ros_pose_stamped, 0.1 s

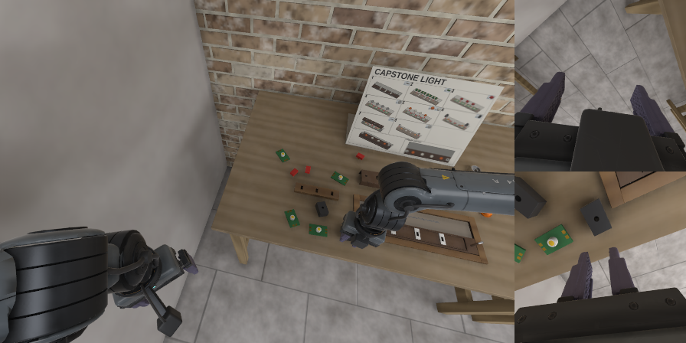R 293 -346 918, 0 0 -100, -74 -68 0, 26. L 340 121 1077, 0 0 -100, 20 -98 0, 94. Base. Head -22 57. Camera 224 -26 1574, 50 -20 -84, -37 -93 0
right_pose: {position: {x: 0.2927, y: -0.3456, z: 0.9182}, orientation: {x: 0.916, y: -0.402, z: 0.001, w: 0.001}}
right_gripper: {position: 0.0259}
left_pose: {position: {x: 0.3399, y: 0.1205, z: 1.0769}, orientation: {x: 0.995, y: 0.098, z: -0.001, w: 0.002}}
left_gripper: {position: 0.0940}
base: {forward: 0.0000, left: 0.0000, turn_left: 0.000}
head: {pan: -0.382, tilt: 1.003}

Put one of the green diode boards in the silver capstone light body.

right_pose: {position: {x: 0.2929, y: -0.3452, z: 0.9184}, orientation: {x: 0.916, y: -0.402, z: 0.001, w: 0.001}}
left_pose: {position: {x: 0.3400, y: 0.1206, z: 1.0770}, orientation: {x: 0.995, y: 0.098, z: -0.001, w: 0.001}}
base: {forward: -0.0086, left: -0.0189, turn_left: 0.107}
